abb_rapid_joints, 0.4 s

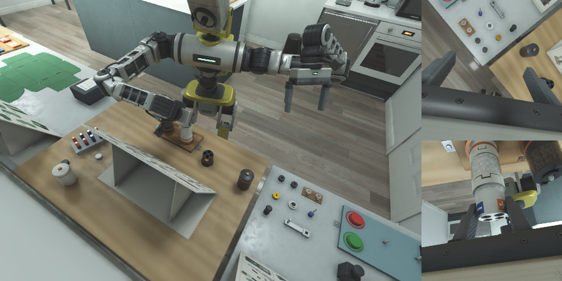R joints 83 22 -78 91 124 -104 -92, 329 -33 148, -63 15 -76, -22 -98 -1, 44. L joints 134 85 -89 127 -85 110 -121, 337 373 303, 45 16 -88, 34 -94 0, 110. Torso joints 379. Base. Camera 901 140 704, -65 -7 -75, -19 98 7
T_ROB_R: MoveAbsJ [82.6,22.4,-77.6,90.8,124.2,-103.6,-91.8], vmax, fine, tool0;
T_ROB_R: g_MoveTo 44.1;
T_ROB_L: MoveAbsJ [133.8,84.9,-88.8,126.9,-85.1,109.6,-120.7], vmax, fine, tool0;
T_ROB_L: g_MoveTo 110.0;
Set_torso [379.5];
Set_base [0.0,0.0,0.0];

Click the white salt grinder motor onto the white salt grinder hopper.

T_ROB_R: MoveAbsJ [82.5,22.3,-77.7,90.7,123.9,-103.5,-91.9], vmax, fine, tool0;
T_ROB_R: g_MoveTo 36.4;
